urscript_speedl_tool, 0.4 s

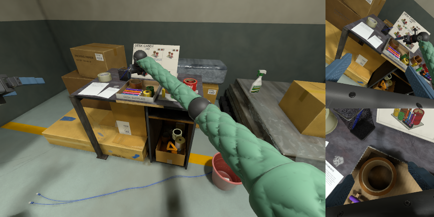R -199 384 964, -29 78 55, 88 0 47, 110. L -456 199 392, 8 38 92, 94 -33 6, 110. Base. Camera 486, 0 59 81, 100 -1 0

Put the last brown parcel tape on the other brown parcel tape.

speedl(in_tool([0.001, -0.023, 0.029, 0.00, -0.01, 0.00]), a=5) # right
rq_move(0) # right
speedl(in_tool([0.000, 0.002, 0.000, 0.00, 0.00, 0.00]), a=5) # left
rq_move(0) # left
set_base([0.000, 0.000, 0.000])
